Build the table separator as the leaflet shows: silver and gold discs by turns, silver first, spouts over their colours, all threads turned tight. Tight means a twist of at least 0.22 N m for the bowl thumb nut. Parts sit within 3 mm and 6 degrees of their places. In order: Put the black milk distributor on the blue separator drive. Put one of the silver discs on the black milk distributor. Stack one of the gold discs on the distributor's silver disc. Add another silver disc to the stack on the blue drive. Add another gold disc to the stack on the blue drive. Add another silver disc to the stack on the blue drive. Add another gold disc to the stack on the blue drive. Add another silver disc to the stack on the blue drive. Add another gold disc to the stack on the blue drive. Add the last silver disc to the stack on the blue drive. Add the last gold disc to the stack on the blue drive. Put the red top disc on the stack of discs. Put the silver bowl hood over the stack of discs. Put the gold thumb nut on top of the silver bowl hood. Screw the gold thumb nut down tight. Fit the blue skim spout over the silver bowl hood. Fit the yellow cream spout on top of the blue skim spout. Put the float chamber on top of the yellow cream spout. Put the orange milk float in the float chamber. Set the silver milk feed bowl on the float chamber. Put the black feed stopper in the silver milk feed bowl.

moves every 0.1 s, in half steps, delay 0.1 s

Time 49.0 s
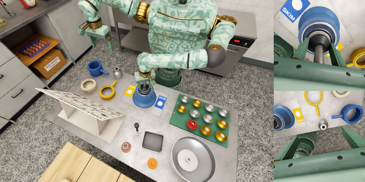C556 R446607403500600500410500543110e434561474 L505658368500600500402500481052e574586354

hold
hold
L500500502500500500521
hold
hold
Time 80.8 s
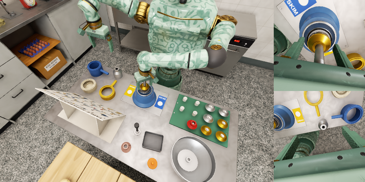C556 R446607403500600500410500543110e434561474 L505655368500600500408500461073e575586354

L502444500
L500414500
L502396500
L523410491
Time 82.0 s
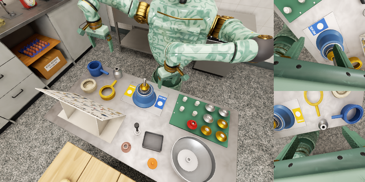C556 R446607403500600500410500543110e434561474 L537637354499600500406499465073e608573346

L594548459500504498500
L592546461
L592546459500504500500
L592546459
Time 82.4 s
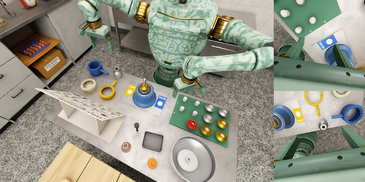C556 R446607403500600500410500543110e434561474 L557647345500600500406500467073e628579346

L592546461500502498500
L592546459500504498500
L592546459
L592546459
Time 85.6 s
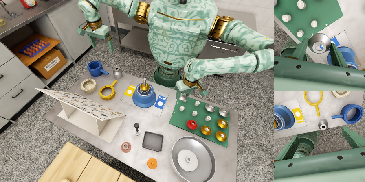C556 R446607403500600500410500543110e434561474 L555647346501600500405500470055e628580345

L410456541
L412456541
L410458543
L408462543
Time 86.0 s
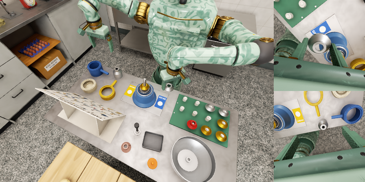C556 R446607403500600500410500543110e434561474 L537639353501600500405501470055e609575345

L406472543
L404484544500502502500
L412494541
L425502535
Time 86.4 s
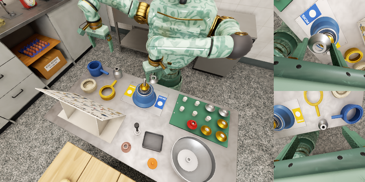C556 R446607403500600500410500543110e434561474 L517633363501600500404501471055e588572351

L451506522
L481504508500500502500
L498500500
hold
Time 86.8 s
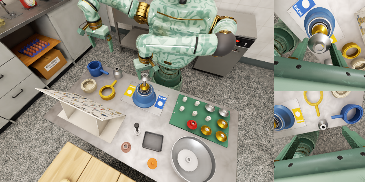C556 R446607403500600500410500543110e434561474 L505633368500600500404500471055e577573356

hold
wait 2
L502500500
L500500500
L500500500
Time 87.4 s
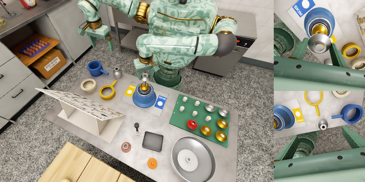C556 R446607403500600500410500543110e434561474 L506634368500600500404500471055e577573356

hold
hold
L500522502
L500544504
L500542504
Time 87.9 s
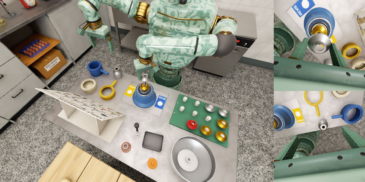C556 R446607403500600500410500543110e434561474 L505635368500600500404500471055e576574355

L500530502
L500536500
L500550500
L500554500
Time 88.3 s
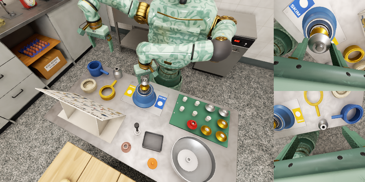C556 R446607403500600500410500543110e434561474 L505644368500600500404500471055e576579355

L500548502
L502528502
hold
hold
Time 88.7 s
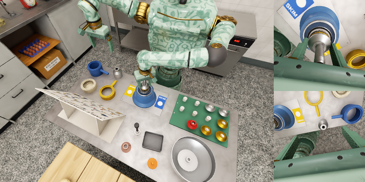C556 R446607403500600500410500543110e434561474 L505654368500600500404500471055e575585354

hold
L500498502500500500518
hold
hold
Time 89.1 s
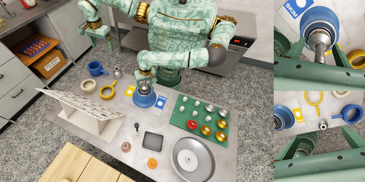C556 R446607403500600500410500543110e434561474 L505654368500600500404500471073e575585354

hold
L500480500
L500448500
L502418500
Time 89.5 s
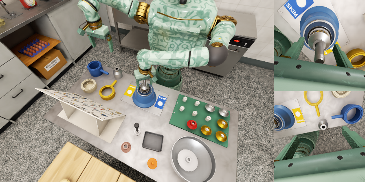C556 R446607403500600500410500543110e434561474 L505651368500600500404500471073e575584354

L504398500
L522410487500498500500
L553444462500494500500
L577480445500492498500
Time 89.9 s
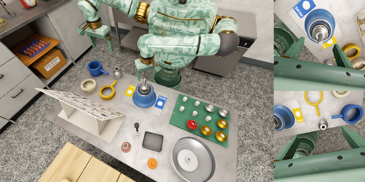C556 R446607403500600500410500543110e434561474 L508632366499600499405499470073e578572355

L588502439502492498500e589506465
L590520439500490500500
L588532439500488500500
L586540440500488498500
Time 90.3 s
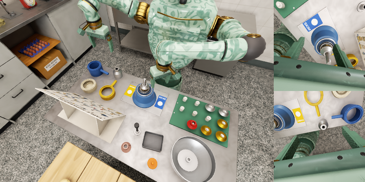C556 R446607403500600500410500543110e434561474 L527634353499600500407499463073e597572348

L584546440500488498500
L582546442500488498500
L582546442500488498500
L584546444500488500500
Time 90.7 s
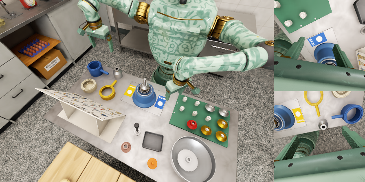C556 R446607403500600500410500543110e434561474 L545643340500600500411500455073e615577345

L584546444498490500500
L584546442498490500500
L582546442500490500500
L582544442500490498500
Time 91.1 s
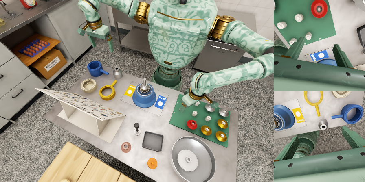C556 R446607403500600500410500543110e434561474 L561653329499600500414500449073e631583345

L582544442500490498500
L584546442498492500500
L582546444
L573554449
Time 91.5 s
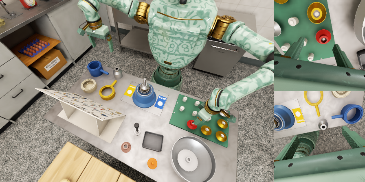C556 R446607403500600500410500543110e434561474 L579663316500600500418500443073e641588348

L558568459
L538572472
L515564490
L502544500
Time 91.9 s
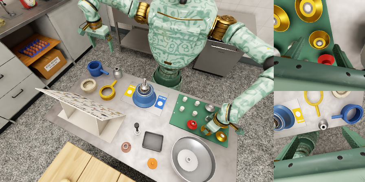C556 R446607403500600500410500543110e434561474 L593679306500600500418500443073e645595349

hold
L498502500
hold
hold
hold
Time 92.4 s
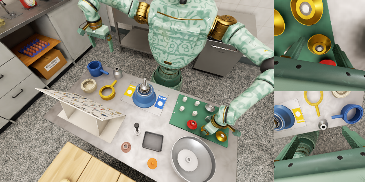C556 R446607403500600500410500543110e434561474 L592683306500600500418500443073e644598349

hold
L500498502
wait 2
L500498500500500500460
L500498500500500500460
L500498502500500500460
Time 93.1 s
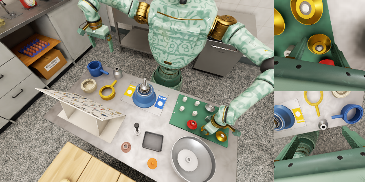C556 R446607403500600500410500543110e434561474 L592683306500600500418500443057e644598349

L500500502500500500490
L500494500500500500490
L500464500500500500490
L498432504
L480418518
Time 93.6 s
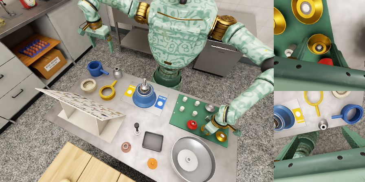C556 R446607403500600500410500543110e434561474 L592680306500600500418500443057e644597349

L458422533
L433436548
L420452557
L416456560
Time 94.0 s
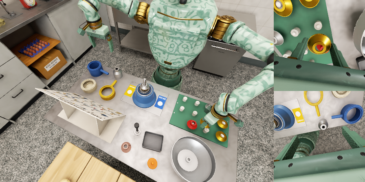C556 R446607403500600500410500543110e434561474 L584663313500600499418499443057e644589349

L416456562
L418458562
L418456562
L416456560
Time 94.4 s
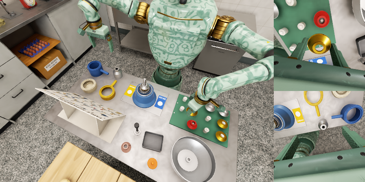C556 R446607403500600500410500543110e434561474 L565654326500600499418500443057e633585346

L416458560
L418458560
L418456560
L416456560
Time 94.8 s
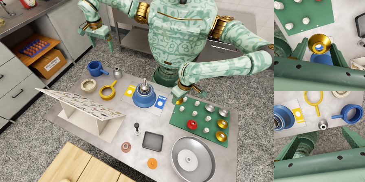C556 R446607403500600500410500543110e434561474 L547645339500600499418500443057e618580344

L416458560
L416462560
L416468562
L413478564
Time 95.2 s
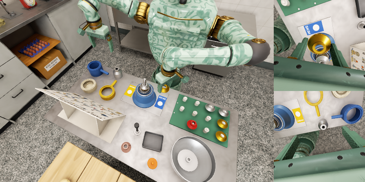C556 R446607403500600500410500543110e434561474 L528636352501600500418500443057e600575346

L414488562
L423498555
L438504545
L466504526
